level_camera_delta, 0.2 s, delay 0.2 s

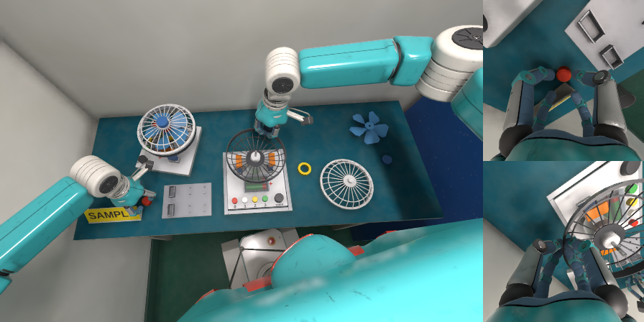R 65 557 318, -5 100 -5, -95 -6 -31, 2, tips 0 -8 123, 8 0 123, 0 8 123, -9 0 123. L -311 646 144, -1 100 0, 100 1 6, 39, tips 0 26 123, 26 0 123, 0 -26 123, -27 0 123. Base. Camera 694, -2 93 38, 100 2 0

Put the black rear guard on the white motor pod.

R500499500500500500521t500487500i513500500m500512500r487500500 L500500500500500500501t500500500i500500500m500500500r500500500 B500500500
